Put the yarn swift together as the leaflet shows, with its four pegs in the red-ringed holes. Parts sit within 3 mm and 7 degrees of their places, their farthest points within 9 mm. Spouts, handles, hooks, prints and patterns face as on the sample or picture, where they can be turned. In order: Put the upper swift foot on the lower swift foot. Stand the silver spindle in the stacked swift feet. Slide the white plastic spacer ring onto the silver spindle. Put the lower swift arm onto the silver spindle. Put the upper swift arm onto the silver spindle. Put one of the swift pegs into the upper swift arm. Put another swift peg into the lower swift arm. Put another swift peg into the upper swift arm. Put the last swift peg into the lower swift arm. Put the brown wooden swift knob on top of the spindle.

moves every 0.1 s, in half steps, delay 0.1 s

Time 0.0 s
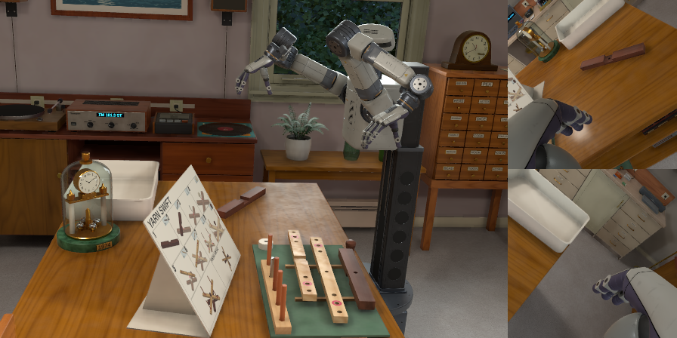C517 R508596810500600500401500488096t515488623i521606624m504606625r487607622l472604602e537571894 L613619723500600500599500512096t515512623i521394624m504394625r487393622l472396602e582540769

hold
R500496500 L500496500
R500486500e500486500 L500486500e500486500
R500474500e500472500 L500474500e500472500
R500462500e500462500 L500462500e500462500
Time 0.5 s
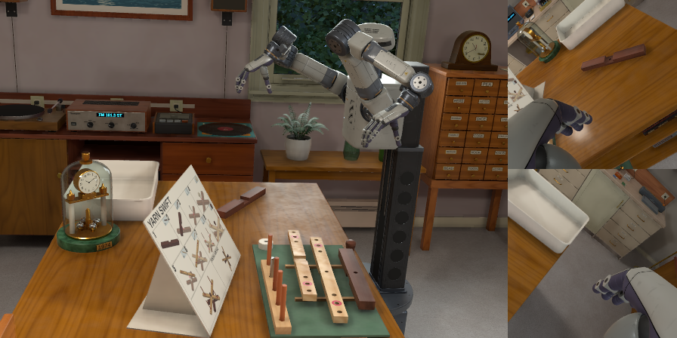C517 R507594810500600500401500488096t515488623i521606624m504606625r487607622l472604602e537570894 L613616723500600500599500512096t515512623i521394624m504394625r487393622l472396602e582539769

R501452501e501456499 L500452500e500458503
R500448500e501452499 L500448500e499456504
R500454500e501454499 L500454500e499456501
R500456500e500456500 L500456500e500456500
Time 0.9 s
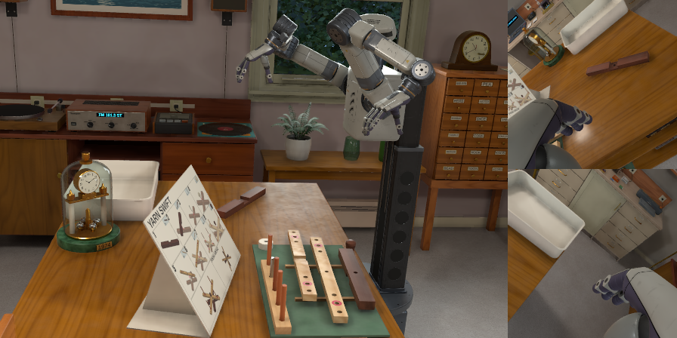C517 R507584810500600500401500488096t515488623i521606624m504606625r487607622l472604602e537561894 L613606723500600500599500512096t515512623i521394624m504394625r487393622l472396602e582530769

R500456500e500458500 L500458500e500456500
R500456500e500458500 L500456500e500456500
R500460500e500458500 L500458500e500458500
R500462500e500458500 L500460500e501458499
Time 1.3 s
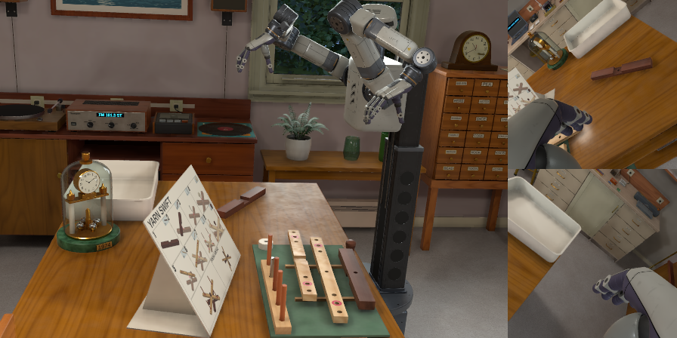C517 R508574810500600500401500488096t515488623i521606624m504606625r487607622l472604602e537551893 L613597723500600500599500512096t515512623i521394624m504394625r487393622l472396602e582520770

R500458500e500458500 L500458500e500458500
R500458500e500458500 L500458500e500458500
R500458500e500458500 L500458500e500458500
R500458500e500458500 L500460500e501458499
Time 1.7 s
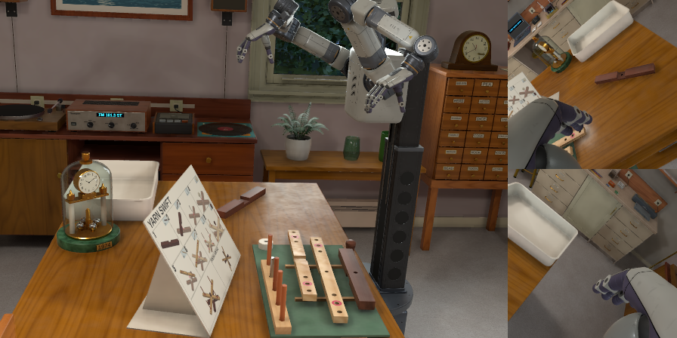C517 R508565810500600500401500488096t515488623i521606624m504606625r487607622l472604602e537542893 L613588723500600500599500512096t515512623i521394624m504394625r487393622l472396602e582512770

R500462500e499460501 L500464500e500458497
R500474500e496468501 L500474500e501462493
R500490500e496484501 L500488500e500480494
hold
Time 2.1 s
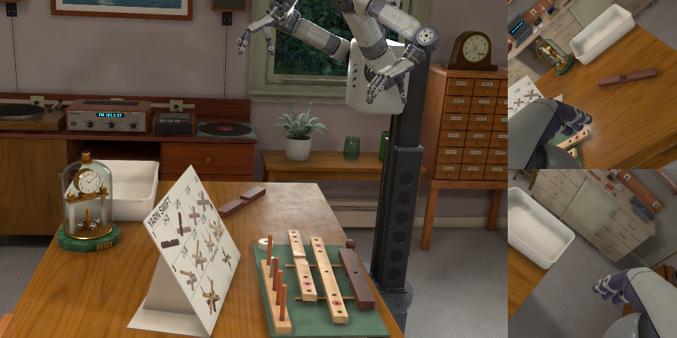C517 R508559810500600500401500488096t515488623i521606624m504606625r487607622l472604602e537534894 L614581723500600500599500513096t515512623i521394624m504394625r487393622l472396602e582503769

hold
L500498500
hold
hold
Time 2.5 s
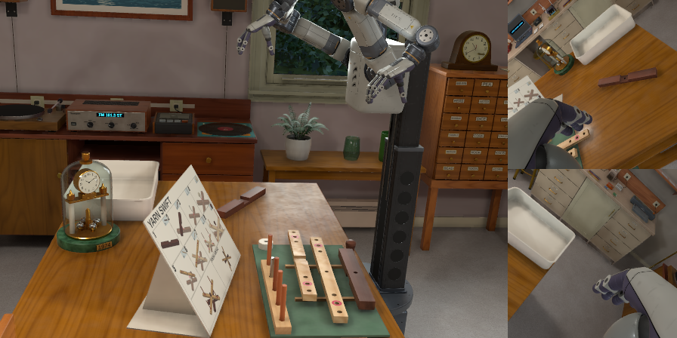C517 R507559810500600500401500488096t515488623i521606624m504606625r487607622l472604602e537534894 L613581723500600500599500513096t515512623i521394624m504394625r487393622l472396602e582502769

B500503499
B500511498
B501521496
B501530494
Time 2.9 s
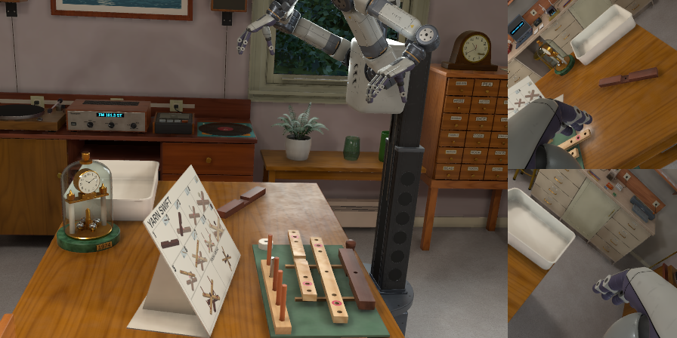C517 R508559809500600499401500488096t515488623i521606624m504606625r487607622l472604602e537534892 L613581721500600500599500512096t515512623i521394624m504394625r487393622l472396602e582502767

B500538493
B501545492
B501552490
B500557489
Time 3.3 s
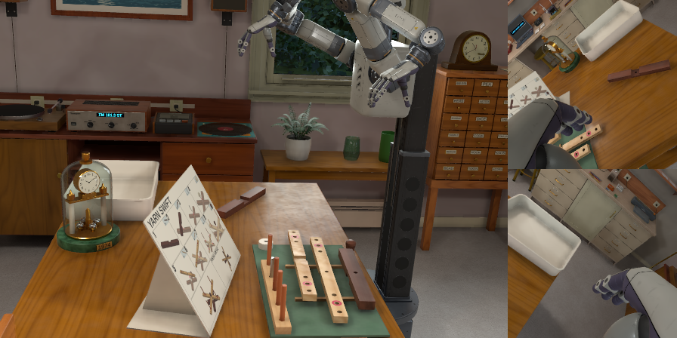C517 R509559794500600500400500490096t515488623i521606624m504606625r487607622l472604602e540534879 L612581704500600500600500510096t515512623i521394624m504394625r487393622l472396602e581502753

B500562488
B499566487
B498569486
B498570486
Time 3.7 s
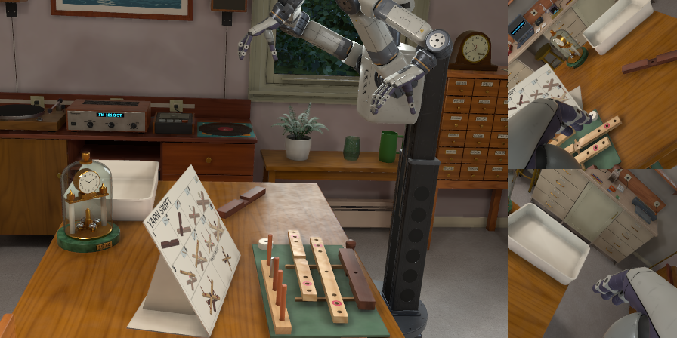C517 R510559771500600500400500494096t515488623i521606624m504606625r487607622l472604602e544534856 L610581678500600500600500506096t515512623i521394624m504394625r487393622l472396602e581502728

B497569487
B496568487
B496565487
B496561488
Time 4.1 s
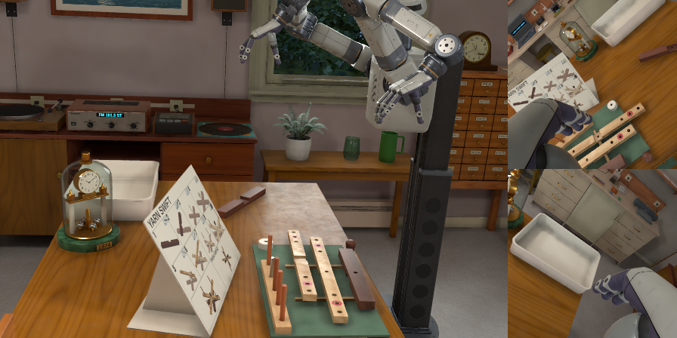C517 R512559746500600500400500498096t515488623i521606624m504606625r487607622l472604602e549534830 L608581649500600500600500502096t515512623i521394624m504394625r487393622l472396602e581502701

B495556489
B495550490
B496544492
B496535493
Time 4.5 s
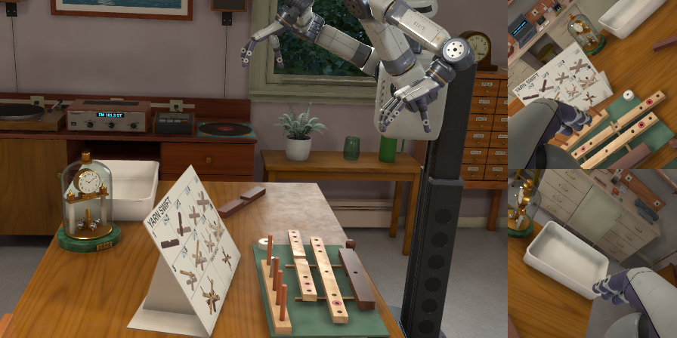C517 R513559727500600500400500501096t515488623i521606624m504606625r487607622l472604602e553534808 L606581626500600500600500499096t515512623i521394624m504394625r487393622l472396602e581502678

B497527495
B498518496
B499509498
hold
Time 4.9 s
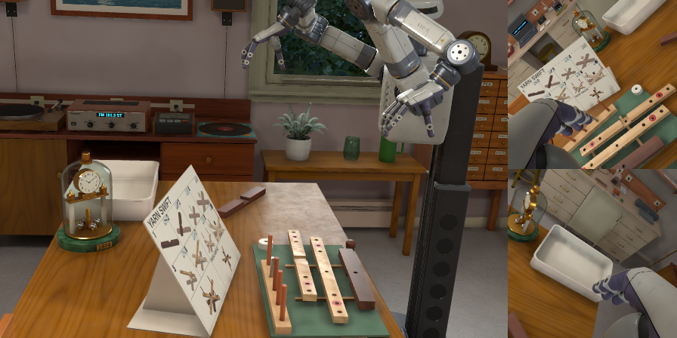C517 R514559718500600500400500503096t515488623i521606624m504606625r487607622l472604602e556534797 L605581616500600500600500497096t515512623i521394624m504394625r487393622l472396602e581502667

hold
hold
hold
hold
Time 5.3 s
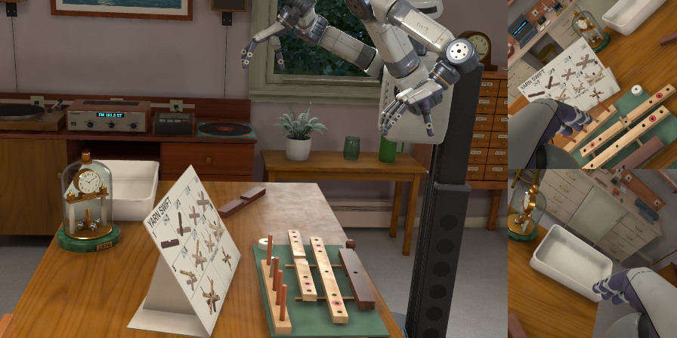C517 R514559719500600500400500503096t515488623i521606624m504606625r487607622l472604602e556534797 L605581617500600500600500497096t515512623i521394624m504394625r487393622l472396602e581502666

hold
hold
L501502499497500497500
L501508493496500493500
